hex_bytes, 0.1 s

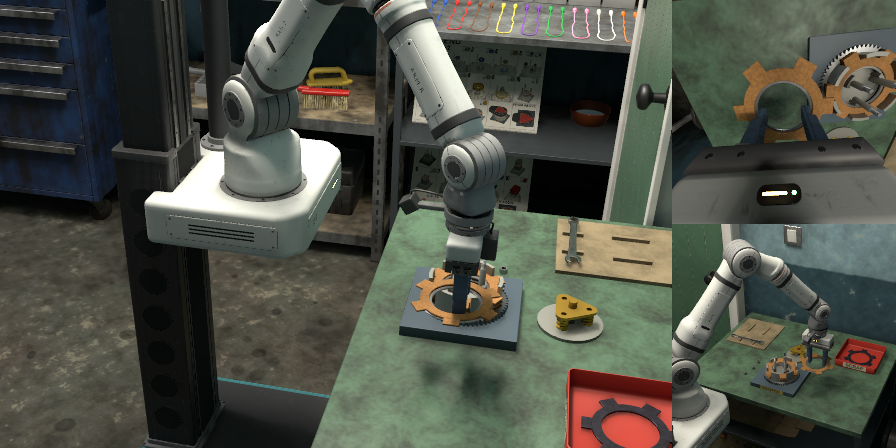R 192 761 1138, 0 100 0, 23 0 97, 48. Base. Camera 890, 0 49 87, 100 -1 0

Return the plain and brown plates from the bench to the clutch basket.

7FB91380480080080080F800800800
